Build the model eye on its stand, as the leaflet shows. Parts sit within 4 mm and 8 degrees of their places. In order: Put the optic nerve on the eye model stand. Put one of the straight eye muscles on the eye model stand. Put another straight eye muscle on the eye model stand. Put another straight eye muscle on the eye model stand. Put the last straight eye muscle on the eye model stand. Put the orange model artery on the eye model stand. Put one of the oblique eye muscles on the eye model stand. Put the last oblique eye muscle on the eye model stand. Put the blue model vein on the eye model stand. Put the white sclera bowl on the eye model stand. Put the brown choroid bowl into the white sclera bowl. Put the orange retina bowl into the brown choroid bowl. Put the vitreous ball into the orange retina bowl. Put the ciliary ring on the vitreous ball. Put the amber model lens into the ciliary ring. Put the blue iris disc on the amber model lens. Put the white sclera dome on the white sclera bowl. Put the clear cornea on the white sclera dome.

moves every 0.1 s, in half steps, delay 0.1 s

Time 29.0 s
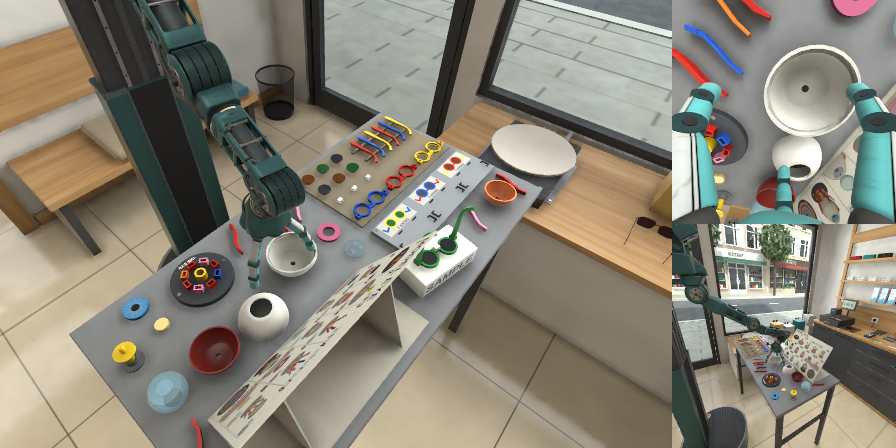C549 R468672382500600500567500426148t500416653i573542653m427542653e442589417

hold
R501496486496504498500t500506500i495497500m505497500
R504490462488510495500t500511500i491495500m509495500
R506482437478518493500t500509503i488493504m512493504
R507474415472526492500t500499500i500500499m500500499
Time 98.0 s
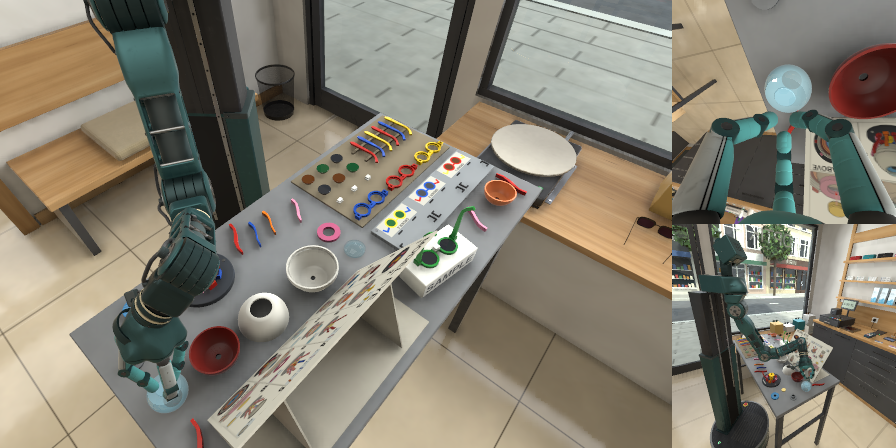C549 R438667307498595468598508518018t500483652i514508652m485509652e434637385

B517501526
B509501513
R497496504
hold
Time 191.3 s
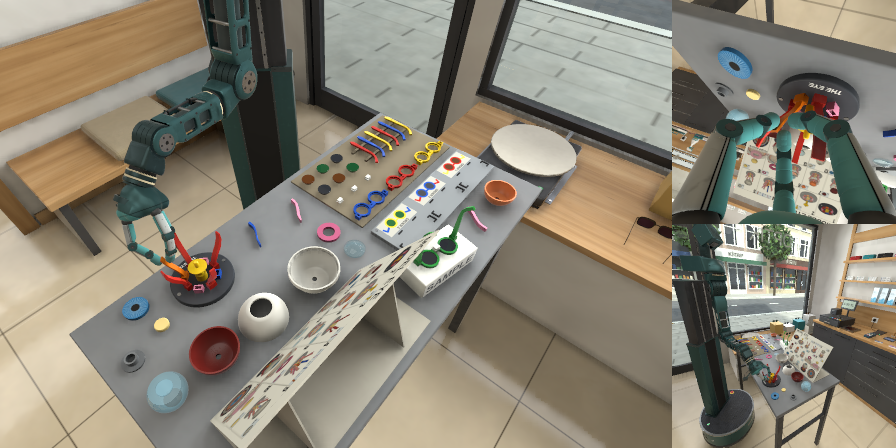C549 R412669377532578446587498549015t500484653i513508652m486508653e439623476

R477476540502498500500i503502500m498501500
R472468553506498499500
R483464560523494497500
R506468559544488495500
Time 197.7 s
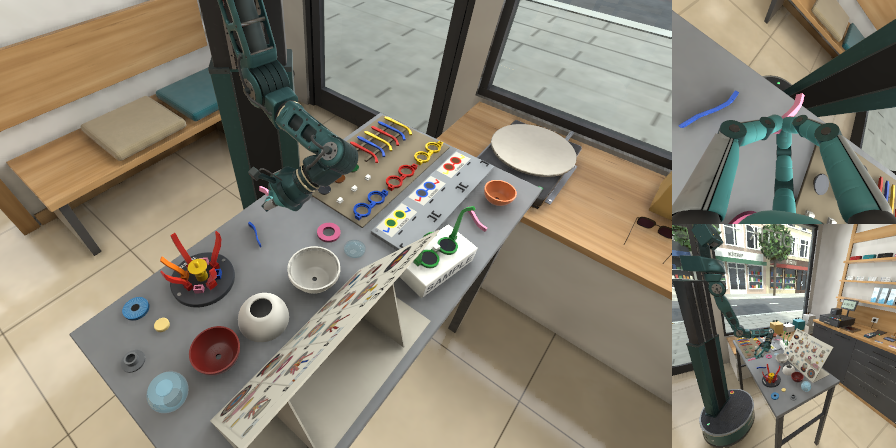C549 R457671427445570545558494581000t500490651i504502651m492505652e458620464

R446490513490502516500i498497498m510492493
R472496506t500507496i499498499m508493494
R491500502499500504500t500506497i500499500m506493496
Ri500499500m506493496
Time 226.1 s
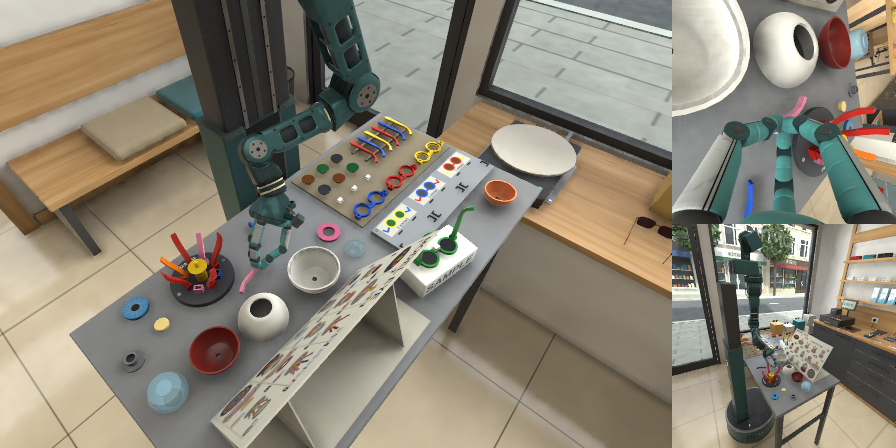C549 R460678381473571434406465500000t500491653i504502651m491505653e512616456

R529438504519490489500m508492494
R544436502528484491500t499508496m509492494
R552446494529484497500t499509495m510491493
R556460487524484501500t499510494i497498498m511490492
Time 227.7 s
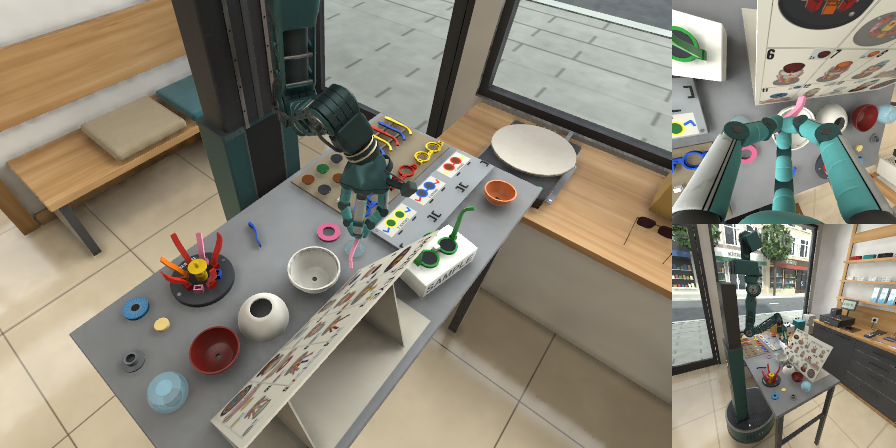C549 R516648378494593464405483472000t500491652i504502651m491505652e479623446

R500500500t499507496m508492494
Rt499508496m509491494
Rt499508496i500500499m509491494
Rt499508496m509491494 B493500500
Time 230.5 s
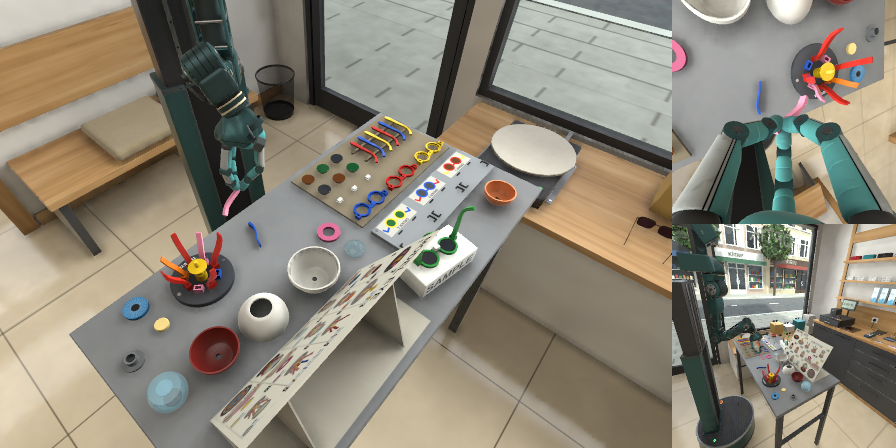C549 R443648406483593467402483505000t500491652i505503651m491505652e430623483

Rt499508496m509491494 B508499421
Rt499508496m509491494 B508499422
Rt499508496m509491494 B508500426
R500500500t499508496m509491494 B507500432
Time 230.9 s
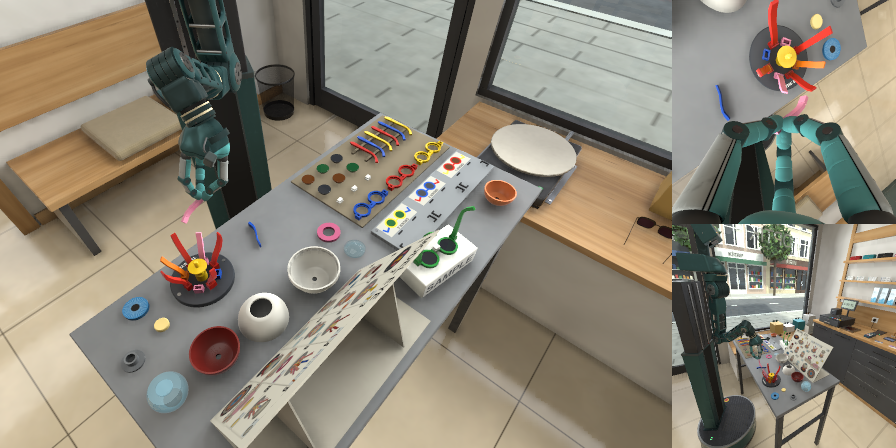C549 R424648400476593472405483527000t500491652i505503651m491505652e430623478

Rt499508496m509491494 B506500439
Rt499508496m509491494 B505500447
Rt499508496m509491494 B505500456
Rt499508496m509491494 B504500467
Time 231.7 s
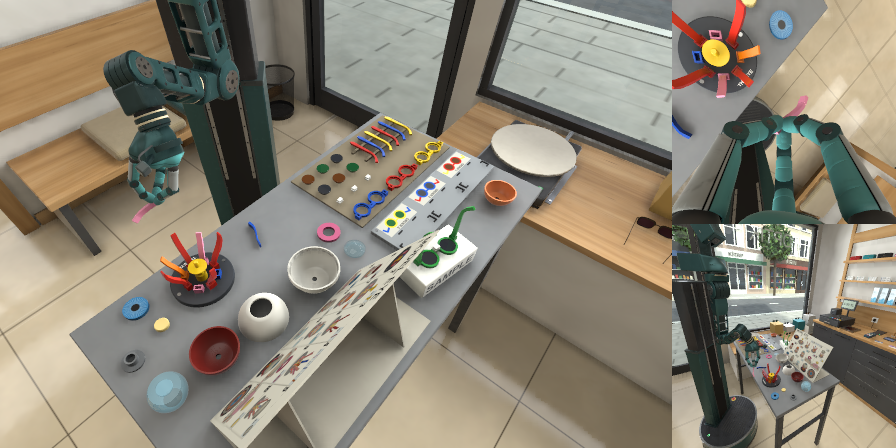C549 R408648398471593478413483546000t500491652i505503651m491505652e429623474

Rt499508496m509491494
R500500500t499508496m509491494
Rt499508496m509491494
Rt499508496m509491494
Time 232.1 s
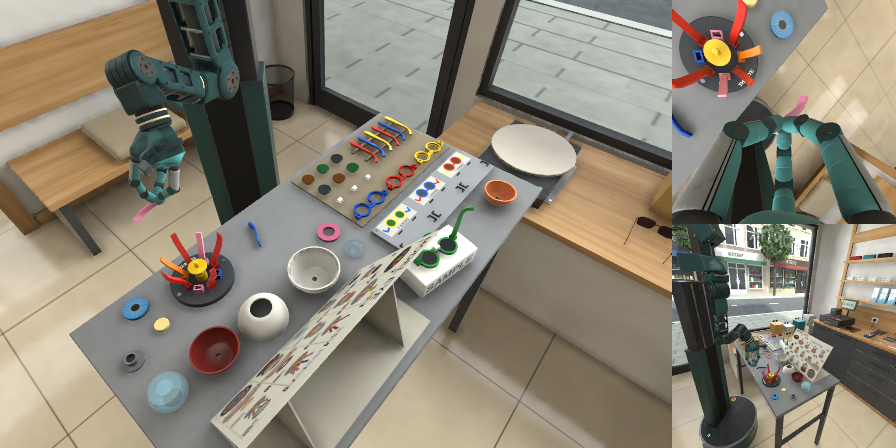C549 R408648398471593478413483546000t500491652i505503651m491505652e429623474

Rt499508496m509491494
Rt499508496m509491494
Rt499508496m509491494
R500500498500500498500t499508496m509491494
R507494485505506489500t499508496m509491494
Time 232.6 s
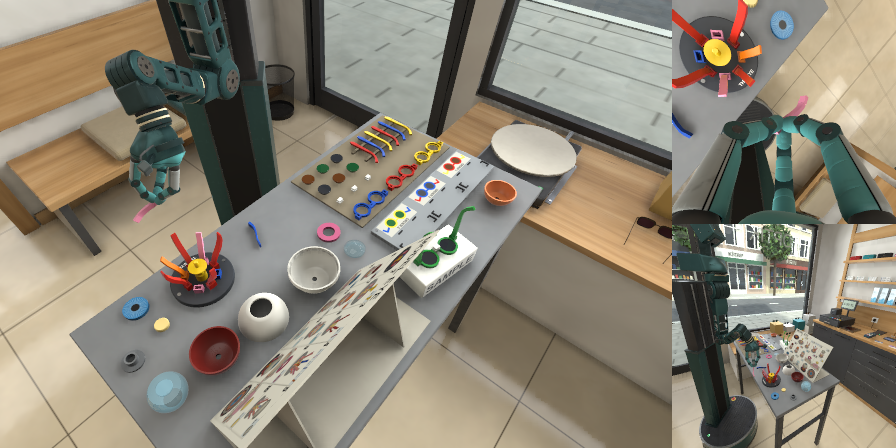C549 R408648398472594478413485546000t500491652i505503651m491505652e429623474

R513488468511514478500t499508496m509491494
R522482447518520465500t499508496m509491494
R527478434524526454500t499508496i499499500m509491494
R529484424530530449500t499508496m509491494
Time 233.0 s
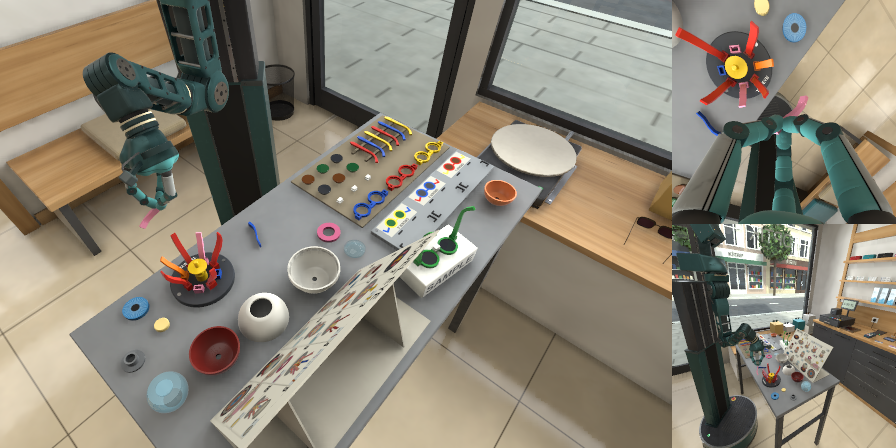C549 R413644389492599492418498557000t500491652i505503651m491505652e422623455

R530494421532532448500t499509495i498499499m510490493
R530510421534534448500t499510495i497498499m511489492
R529524424535532452500t499511495m512489492
R528536430534530458500t499510495m511489492
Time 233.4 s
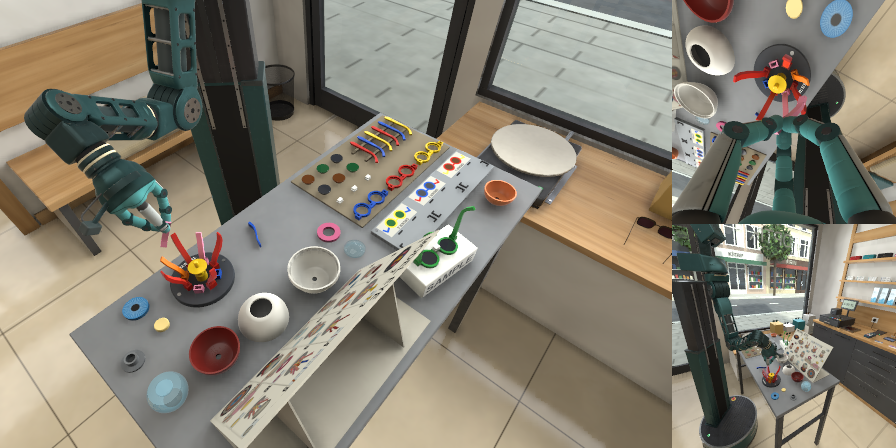C549 R420646372530594515435508576000t500492652i504503651m491505652e414618434

R526544436532526466500t499510495m511489492
R520546445526522475500t499510495m511489492
R516544456520516482500t499510495m511489492
R510542474513512488500t499510495i498499499m511489492
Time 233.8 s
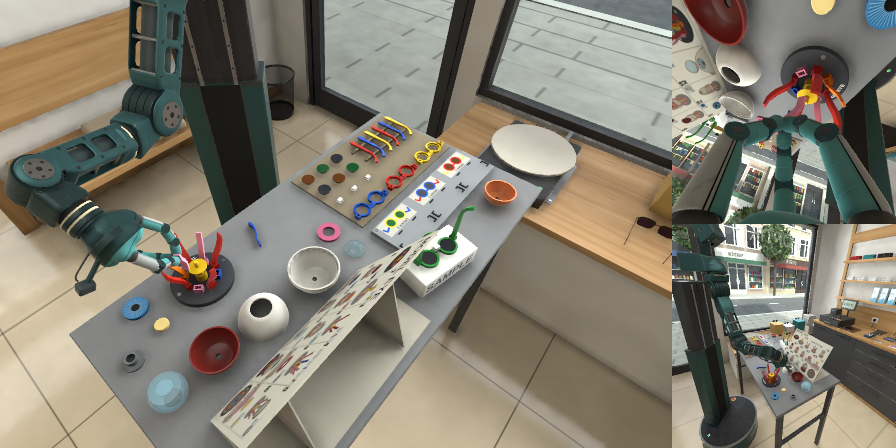C549 R426654361552581528449503586000t500492652i504503651m491505652e410611422

R506540489508506493500t499510494m511489492
R503528497t499510494m511489492
Rt499507496i500500499m508492494
R500502500t499507497m508492495
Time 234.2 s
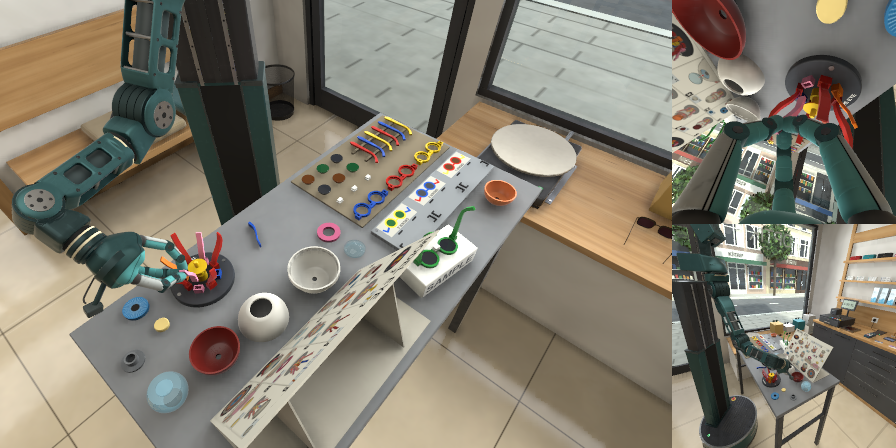C549 R427660359555578529452501588000t500491652i505503651m491505652e409610419

R500502502500502502500t499507497m508492495
Rt499508496m509491494
R500500500500500500500t499508496m509491494
Rt499508496m509491494
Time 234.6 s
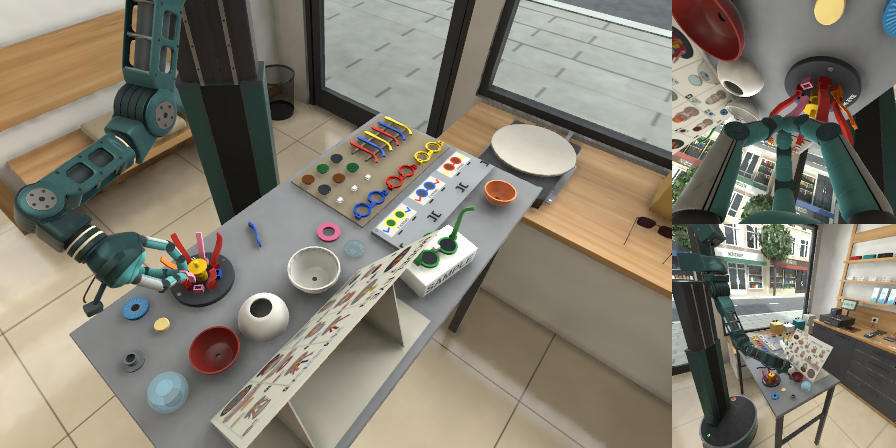C549 R427660359555578529452501588000t500491652i505503651m491505653e409610420

Rt499508496m509491494
Rt499508496m509491494
R502510500t499508496m509491494
R504520501t499508496m509491494
R506524499t499508496m509491494
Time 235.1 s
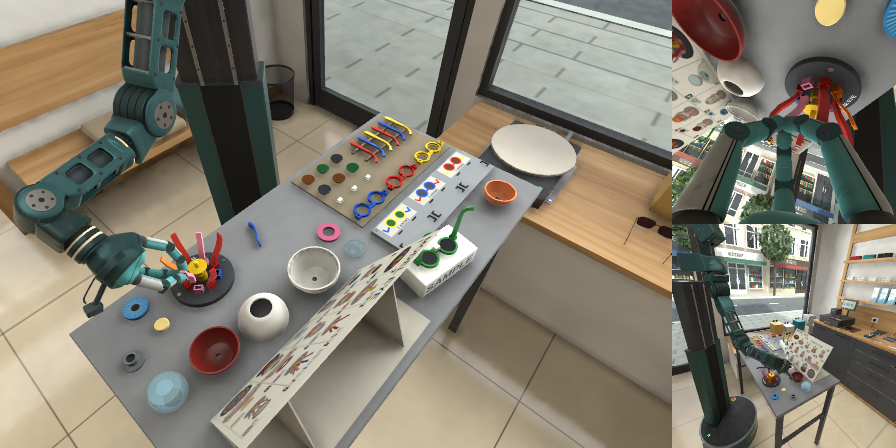C549 R427661359555578529452501588000t500491652i505503651m491505653e409610420

R504522499t499508496m509491494
R502518500t499508496m509491494
R500514500t499508496m509491494
R500510500t499508496m509491494
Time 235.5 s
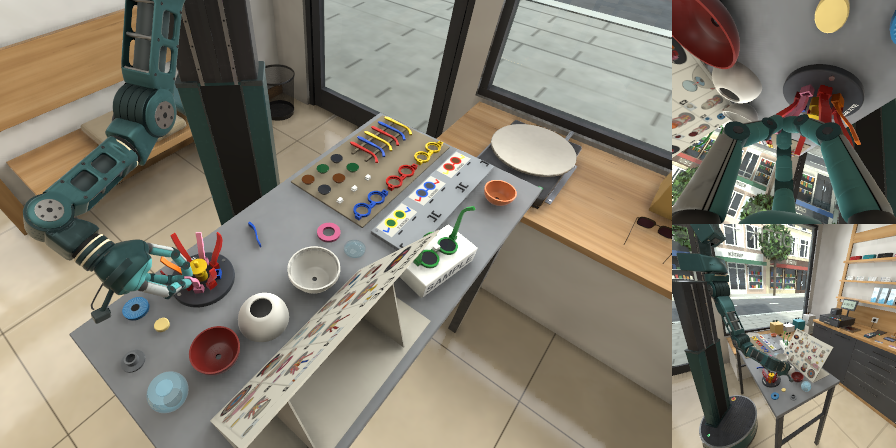C549 R427666359555578529452501588000t500491652i505503651m491505653e409610419

R500510500t499508496m509491494
R500512500t499508496m509491494
R500512500t499508496m509491494
R500510500t499508496i499499500m509491494
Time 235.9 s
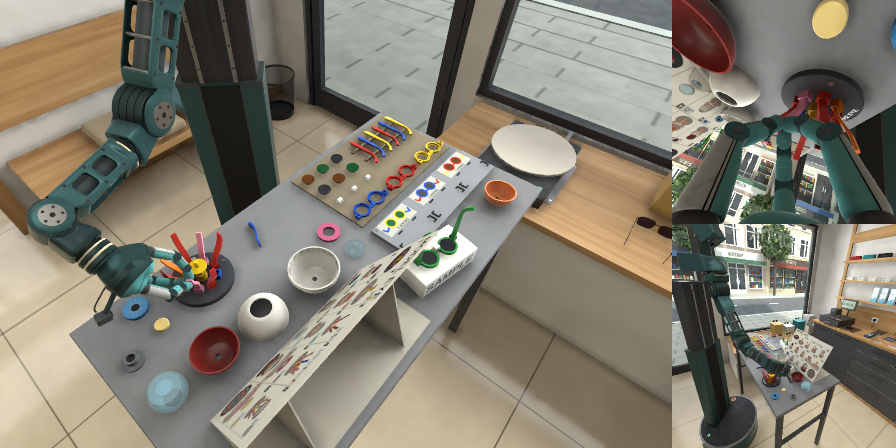C549 R427668359555578529452501588000t500491652i505503651m491505653e409609418

R500508500t499508496m509491494
R500506500t499508496m509491494
Rt499508496m509491494
Rt499508496m509491494
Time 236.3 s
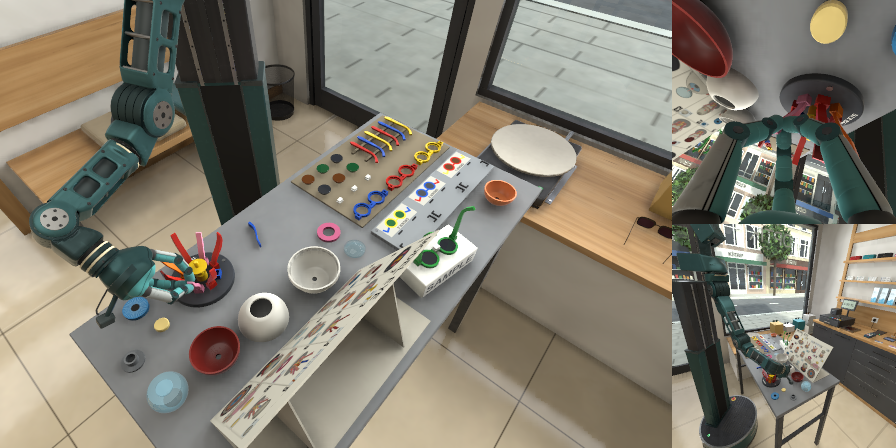C549 R427670359555578529452501588001t500491653i505503651m490506653e409609418

Rt499508496m509491494
Rt499506497m507493495
Rt500502499m503497498
Rt500499500i501500500m499500500
Rt500499500i501501500
Rt500498500i502501500m499501500
Ri503502500m498501499
Rt500495500i505503501m496502500
Ri506503501
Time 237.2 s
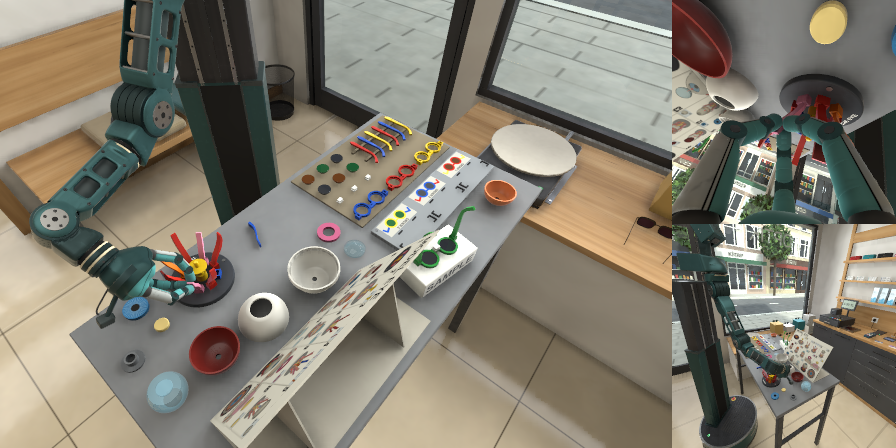C549 R428670359555578529452501588010t500486653i509505651m487508652e409609418

Rm499501500
Ri503502501
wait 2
R491494496t500497500i503502500m498501500
R478488489
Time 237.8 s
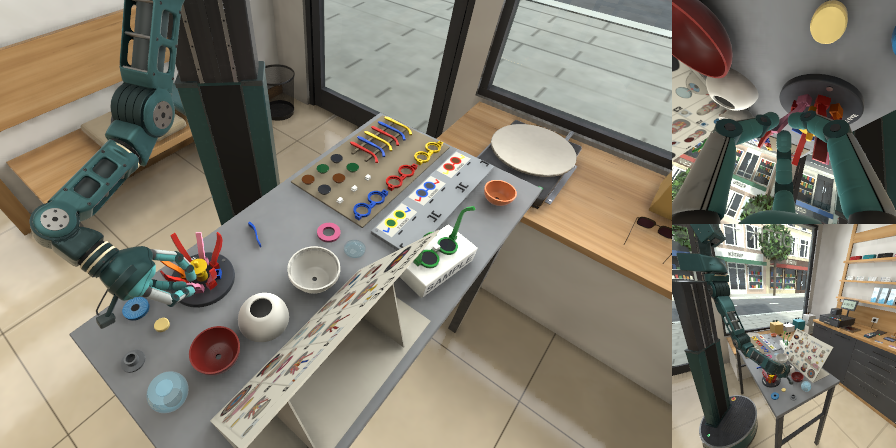C549 R427670359555578529452501588015t500484653i513507652m486508652e408609418

R461478481
R456474478498494502500
R479480475486470507500
R515490477477444511500
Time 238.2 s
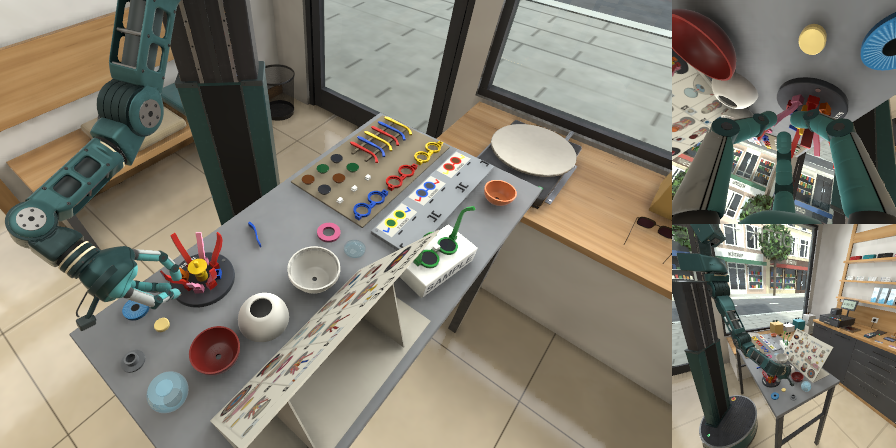C549 R420665354551581530444504583020t500481653i516509652m484509652e404603411

R539498482471432512500
R546500486469432512500
R546498488467432509500
R541496489466432505500
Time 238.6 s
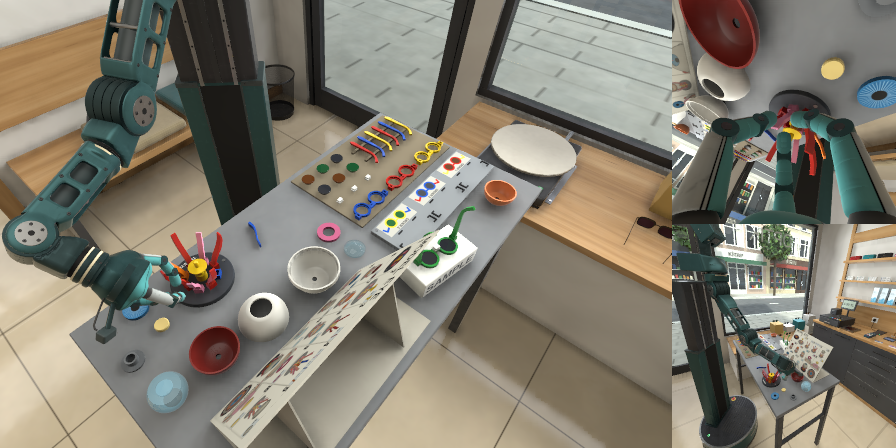C549 R428665351527591530411512543020t500481653i516509652m484509652e411598403

R537496492469432503500
R535496491469432501500
R537496490467430501500
R539498492467430499500
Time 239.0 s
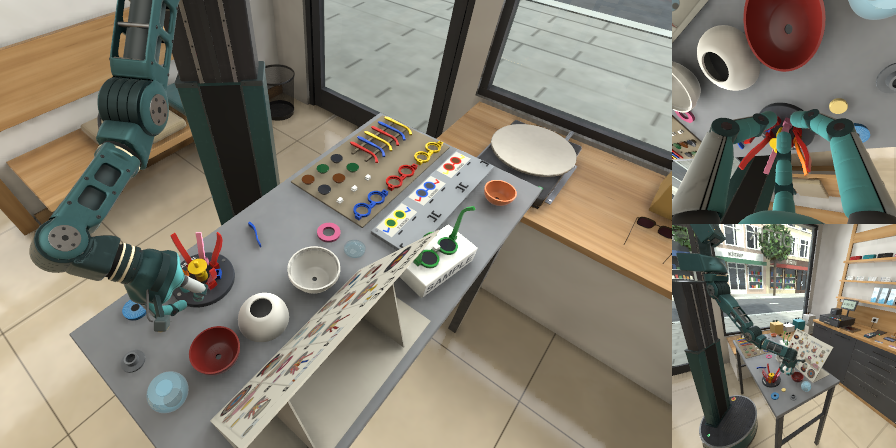C549 R435664348513598517402515490020t500481653i516509652m484509652e418596401

R540502494468432497500
R541506493468432497500
R544510493470430497500
R547512492470430497500
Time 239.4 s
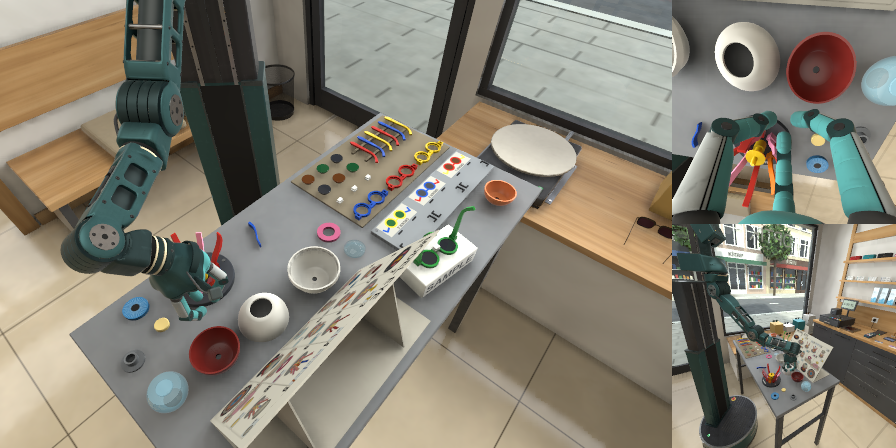C549 R443665347510600501417509446020t500481653i516509652m484509652e425597401

R547514492470430496500
R544514493473430494500
R542510495475428492500
R540506496475428491500
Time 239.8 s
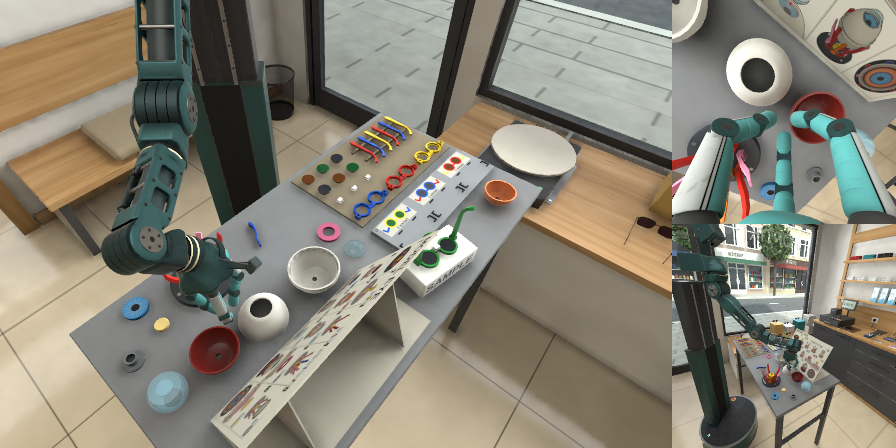C549 R453668345517598487456496411020t500481653i516509652m484509652e431596401

R536504502480428489500
R534502505482428490500
R532498511484426488500
R533496517488424487500
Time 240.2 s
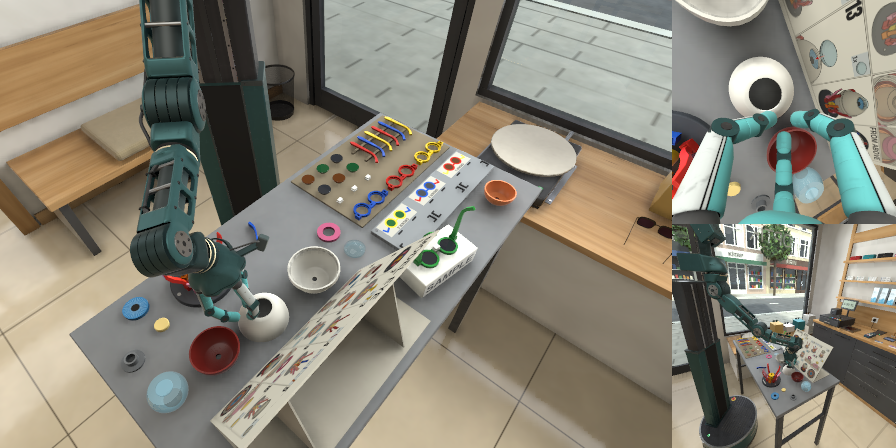C549 R462669346534593487513481403020t500481653i516509652m484509652e435595399

R533498526492424488500
R532498534494424490500
R532498540496424491500
R529500543498424489500
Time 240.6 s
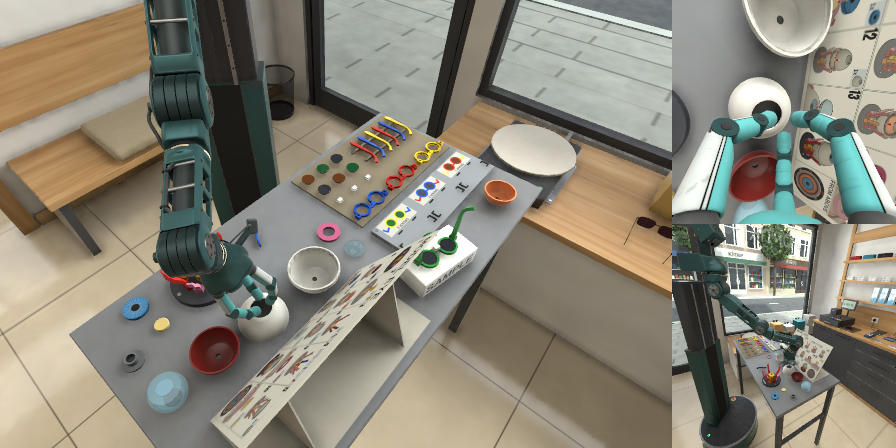C549 R469668353544590505562474426020t500481653i516509652m484509652e440593399

R522504548498426491500
R514506550499424494500
R499508551503424495500
R487510548503424497500
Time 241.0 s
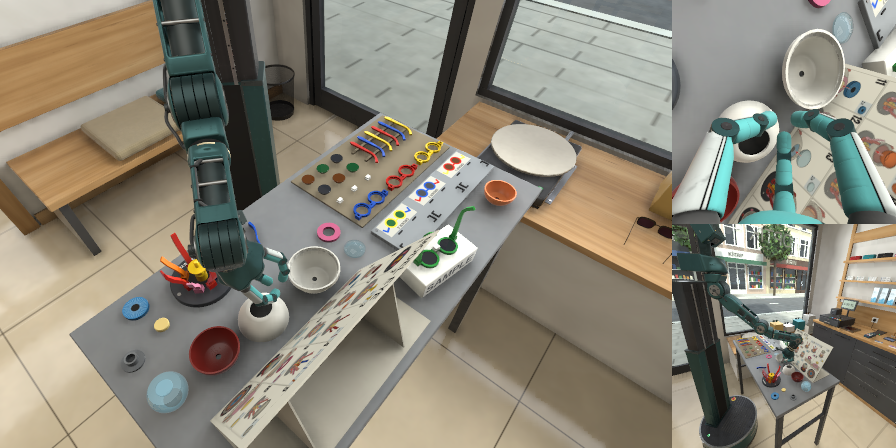C549 R472669363541588526588470464020t500481653i516509652m484509652e445595402

R477514548504424499500
R468516550508424502500
R464514553511424505500
R464514560513424505500
